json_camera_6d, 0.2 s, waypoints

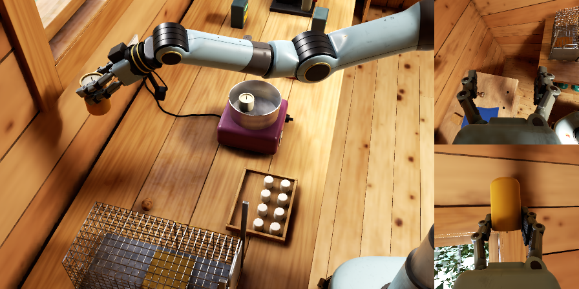R -283 -130 1020, -83 31 47, -10 73 -67, 54. L 271 265 524, -82 50 28, 2 -46 89, 104. Camera 1011, 0 -66 -75
{"right": {"position": [-0.283, -0.130, 1.020], "rotation": [0.551, 0.602, 0.577, -0.100, 0.735, -0.671], "gripper": 0.054}, "left": {"position": [0.271, 0.265, 0.524], "rotation": [-0.575, -0.732, -0.367, 0.020, -0.460, 0.888], "gripper": 0.104}}

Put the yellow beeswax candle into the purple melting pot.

{"right": {"position": [-0.282, -0.140, 1.008], "rotation": [0.552, 0.603, 0.577, -0.100, 0.734, -0.672], "gripper": 0.046}, "left": {"position": [0.272, 0.255, 0.513], "rotation": [-0.574, -0.732, -0.367, 0.019, -0.460, 0.888], "gripper": 0.104}}
